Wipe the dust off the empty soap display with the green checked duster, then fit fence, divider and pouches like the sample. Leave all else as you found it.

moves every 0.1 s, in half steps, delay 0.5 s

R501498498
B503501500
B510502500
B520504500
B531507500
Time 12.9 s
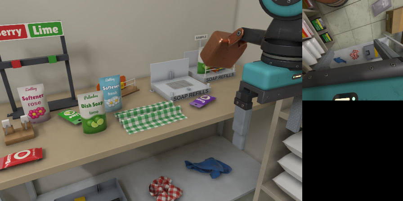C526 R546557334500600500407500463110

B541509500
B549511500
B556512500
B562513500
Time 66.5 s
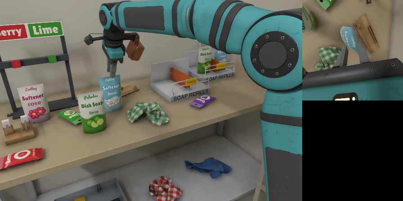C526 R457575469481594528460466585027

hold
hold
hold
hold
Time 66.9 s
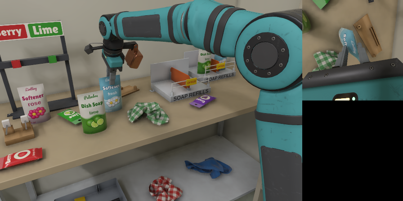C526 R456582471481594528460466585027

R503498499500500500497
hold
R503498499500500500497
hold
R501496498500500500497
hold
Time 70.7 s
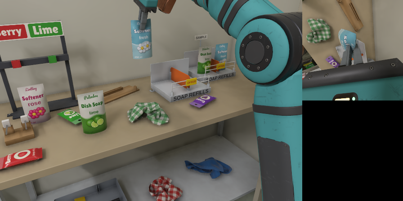C526 R493530491481594527460467586007

R609544555
R611558554
R607568555
R602578550
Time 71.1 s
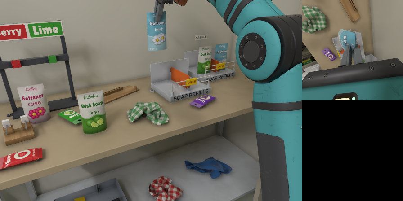C526 R508526500481594527460467586007

R597584548
R593588546499500497500
R586588543
R573586537
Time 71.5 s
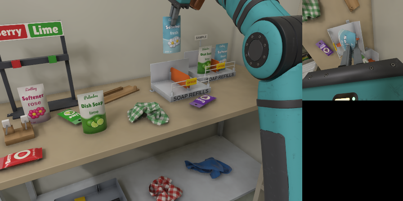C526 R527535509481594527460467586007

R558582527
R542580518
R526578510
R512576503
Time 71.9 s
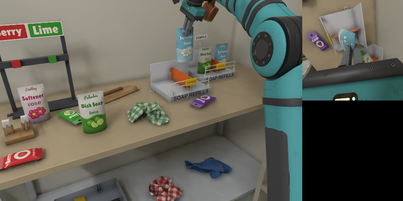C526 R542549517481595527460468586007

R501570498
R494562495
R493550492
R496534494
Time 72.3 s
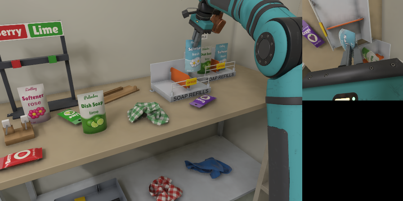C526 R549561521481595526460468586007

R497520496
hold
hold
hold
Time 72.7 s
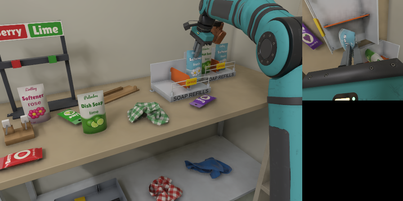C526 R550573522482595527460468586007

R499498497
hold
hold
R499498497500500500531
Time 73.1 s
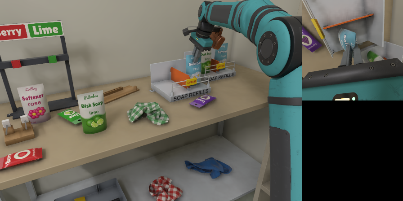C526 R549577521482595527460468586007

hold
hold
hold
hold
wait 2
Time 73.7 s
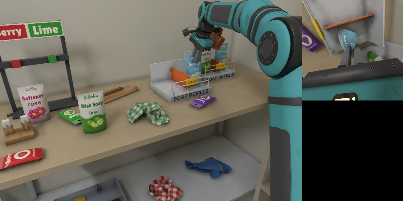C526 R549577521482595527460468586030

hold
R497496496
R495496496
hold
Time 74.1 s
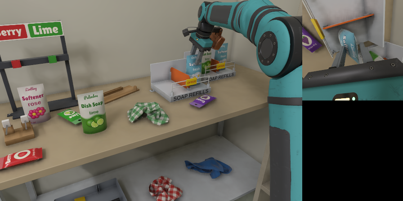C526 R549577521482595527460468586038

hold
hold
hold
R501486494
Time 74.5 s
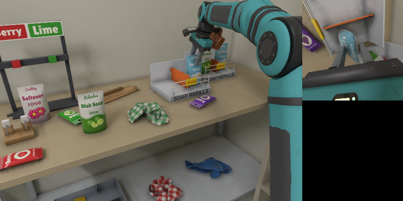C526 R549577521482595527460468586038

R504472491
R508448484
R510432478
R503434475
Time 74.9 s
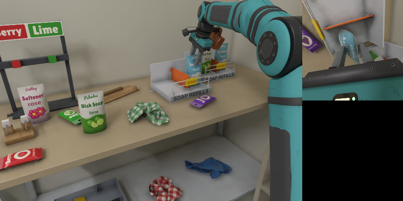C526 R549577521482595527460468586038

R495446473
R480464468
R465478461
R442486444
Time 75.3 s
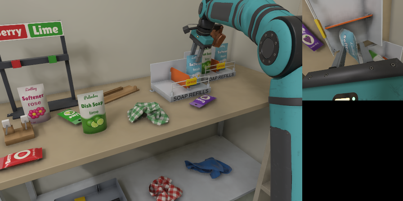C526 R550571520482595527460468586038

R421490428
R404492413500502500500
R395492404
R390494400
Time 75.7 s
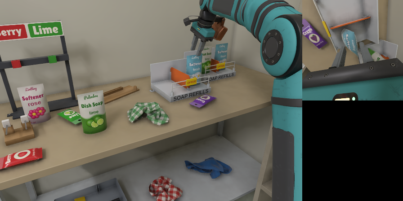C526 R548564515482595527460468586038

R389496398
R387496395
R387498396
R390496399
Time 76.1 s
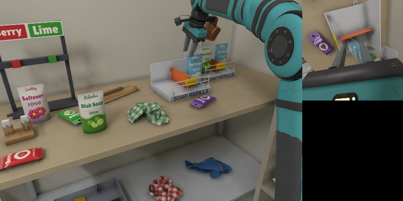C526 R535563504482595527460468586038

R395496403
R412498418
R430498433
R445498448
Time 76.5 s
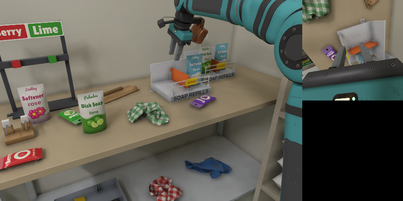C526 R517563488483595527461468586038

R451498453
R442496445
R424496430
R407496415
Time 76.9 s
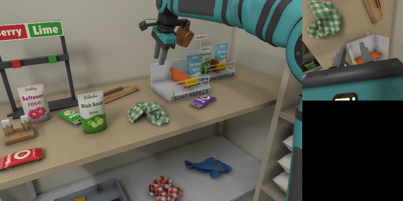C526 R503563475483595527461468586038

R398498407
R393498402499502502500
R394500401
R393500401
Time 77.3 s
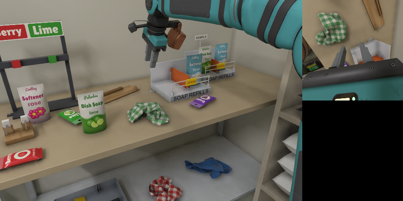C526 R493563466482595527460468586038

R396500401
R394500403
R398500404
R408502416
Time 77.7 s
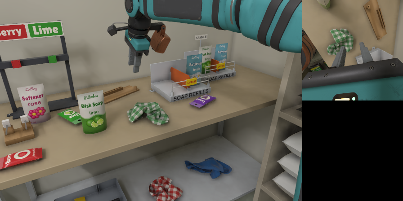C526 R477563452482595527461468587038

R424502429500500500500
R446506450
R464510467
R478518481
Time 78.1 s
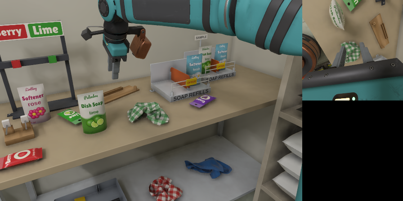C526 R460564437482595527462468587038

R486524492
R493520497
hold
hold
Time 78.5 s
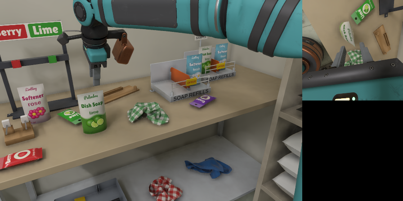C526 R449565427483595527462468587038

hold
hold
hold
hold
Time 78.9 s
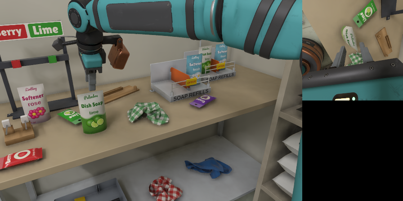C526 R448568427483595527462468587038

R504498500
R506498501
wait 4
R501508503500500500497
R499520506
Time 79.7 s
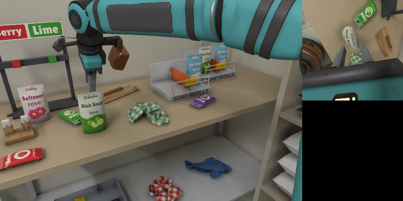C526 R448569427483595527462468587038

R495538511499500502497
R493548515
R491554516499500502497
R492554514
R493548512
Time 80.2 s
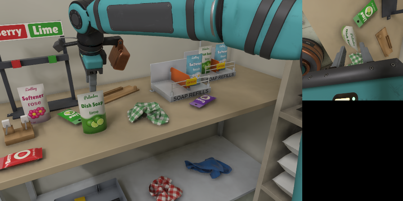C526 R448569427483595527462468587035

R496538509500500500500
R498524505
hold
R502504501500500500497
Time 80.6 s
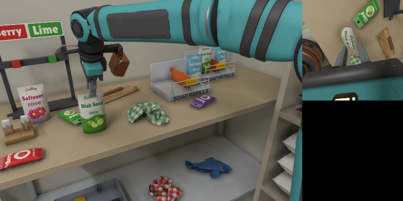C526 R447577430482595527462468587030

hold
R503498499
hold
hold
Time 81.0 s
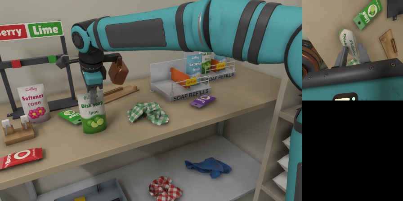C526 R445583431482595526462469587030

hold
R503496499500500500497
hold
R503498499500500500497
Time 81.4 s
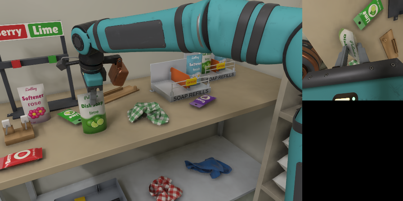C526 R445584431482595526462469587027

hold
R503498499500500500497
hold
R503496499500500500497
hold
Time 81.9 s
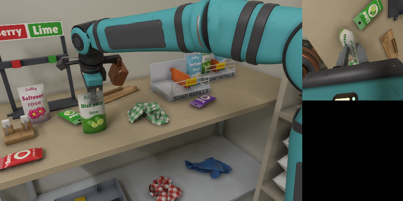C526 R445584431482595526462469587021

R503496499502500501497
hold
R503496499500500500497
hold
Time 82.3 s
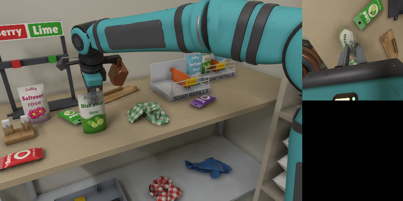C526 R445584431483595526462469587016

R503496499500500500497
hold
hold
R504490502
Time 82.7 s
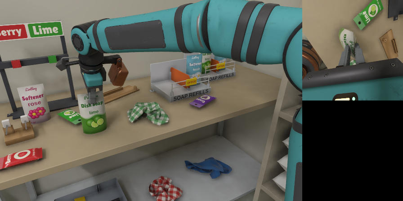C526 R445584431482595527462469587012

R505482502
R513470510
R524456519
R537440534
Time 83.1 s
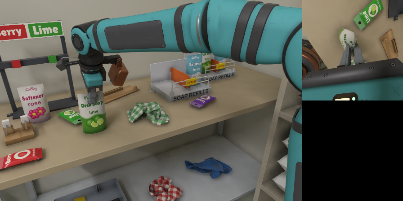C526 R445584431483595526462469587010

R551426547
R565416562
R576414571500500500497
R585416579500498500507
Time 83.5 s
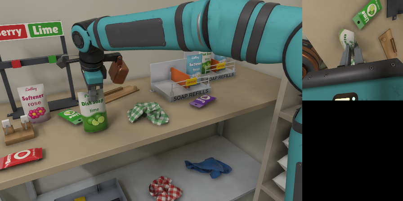C526 R447581433483595526461469587010

R591420586500498500497
R595428591500500500497
R598438595500500500500
R599450596
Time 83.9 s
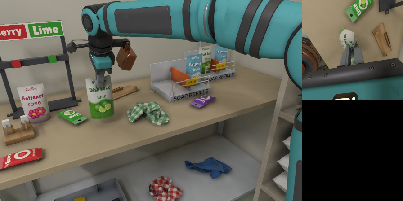C526 R455569441482595526461469587007

R600460595
R596468589
R590476582501500498500
R585484580
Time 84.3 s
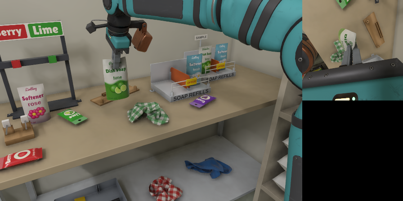C526 R469558455482595525461469587004

R581492578
R581496579
R583498578500500500500
R587502584
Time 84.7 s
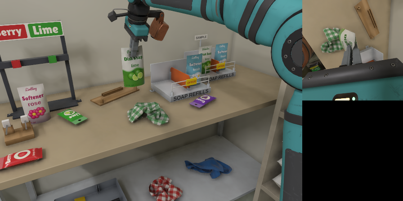C526 R486553471482595525461470587004

R592508588
R593514591
R592522588501498498500
R581530577
